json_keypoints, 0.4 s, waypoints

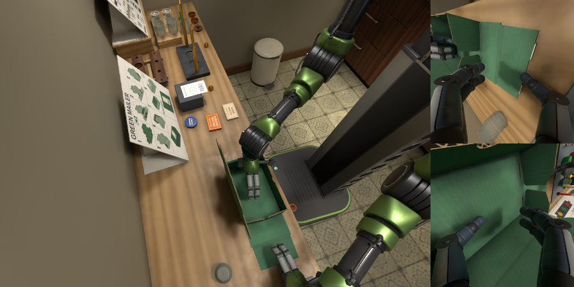R 472 100 823, 13 63 -77, 14 76 64, 60, tips 0 -39 145, 12 38 146, -12 37 146. L 458 338 822, 5 -69 -72, -5 72 -70, 60, tips 0 40 145, 12 -38 147, -12 -38 147. Base. Camera 629 297 1619, -9 -47 -88, -97 25 -4
{"right": {"points": [456.7, 24.5, 915.0, 466.3, 69.4, 797.2, 477.3, 129.7, 848.0], "thumb": [0.0, -39.2, 145.3], "index": [11.5, 37.6, 146.4], "middle": [-11.5, 37.4, 146.3]}, "left": {"points": [451.7, 421.6, 907.7, 455.6, 367.1, 793.6, 459.8, 309.6, 849.4], "thumb": [0.0, 39.7, 145.1], "index": [11.5, -37.7, 146.8], "middle": [-11.5, -37.7, 146.8]}, "base": [0.0, 0.0, 0.000]}

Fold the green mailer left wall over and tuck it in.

{"right": {"points": [454.8, 21.5, 903.3, 462.2, 56.8, 776.9, 476.8, 137.5, 845.5], "thumb": [0.0, -66.6, 143.3], "index": [11.5, 37.8, 146.2], "middle": [-11.5, 37.7, 146.3]}, "left": {"points": [452.3, 413.2, 919.7, 456.0, 353.6, 809.7, 459.9, 303.5, 860.0], "thumb": [0.0, 39.5, 145.9], "index": [11.5, -38.0, 146.8], "middle": [-11.5, -38.0, 146.8]}}
